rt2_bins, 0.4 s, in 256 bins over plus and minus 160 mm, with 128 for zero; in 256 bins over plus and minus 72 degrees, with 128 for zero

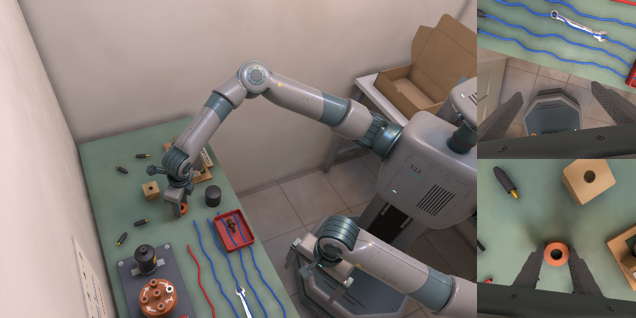R 604 -598 14, 0 0 -100, -92 -39 0, 43. L 588 -118 164, 0 0 -100, 0 -100 0, 128. Base. Camera 1034 -97 1096, -53 -36 -77, -64 76 9

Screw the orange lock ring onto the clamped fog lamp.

0 113 115 166 128 128 138 190 128 128 128 128 128 128 0 128 128 128
